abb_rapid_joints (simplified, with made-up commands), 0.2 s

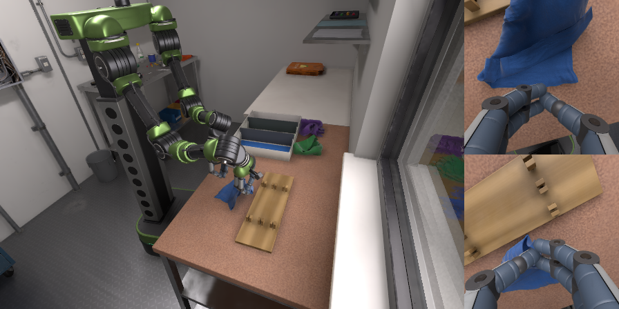R joints 26 31 83 41 -104 110, 620 -405 131, 0 0 -100, -53 -85 0, 0, tips 0 -10 142, 12 -1 145, -12 -2 144. L joints -47 33 71 34 -85 103, 484 -280 90, 19 -8 -98, -54 -84 -4, 0, tips 0 6 145, 12 -3 146, -12 -3 146. Torso joints 611. Base. Camera 767 -1072 768, -23 79 -57, 97 23 -6
T_ROB_R: MoveAbsJ [26.0,31.0,83.1,41.4,-104.1,110.3], v10, fine, tool0;
T_ROB_R: g_MoveTo 0.0;
T_ROB_R: Set_thumb [0.0,-10.4,142.3];
T_ROB_R: Set_index [11.5,-0.5,144.5];
T_ROB_R: Set_middle [-11.5,-1.9,144.4];
T_ROB_L: MoveAbsJ [-46.8,33.5,71.4,33.8,-84.6,102.6], v10, fine, tool0;
T_ROB_L: g_MoveTo 0.0;
T_ROB_L: Set_thumb [0.0,5.9,144.5];
T_ROB_L: Set_index [11.5,-2.8,146.4];
T_ROB_L: Set_middle [-11.5,-3.0,146.0];
Set_torso [610.6];
Set_base [0.0,0.0,0.0];

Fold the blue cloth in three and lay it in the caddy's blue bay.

T_ROB_R: MoveAbsJ [25.0,28.6,87.3,41.5,-104.9,112.2], v100, fine, tool0;
T_ROB_R: Set_thumb [0.0,14.2,127.5];
T_ROB_R: Set_index [11.5,-21.5,131.6];
T_ROB_R: Set_middle [-11.5,-21.4,131.7];
T_ROB_L: MoveAbsJ [-46.8,33.4,71.7,33.8,-84.6,102.6], v80, fine, tool0;
T_ROB_L: Set_thumb [0.0,5.1,144.3];
T_ROB_L: Set_index [11.5,-2.4,145.6];
T_ROB_L: Set_middle [-11.5,-2.0,144.7];
Set_base [7.8,-10.5,0.0];
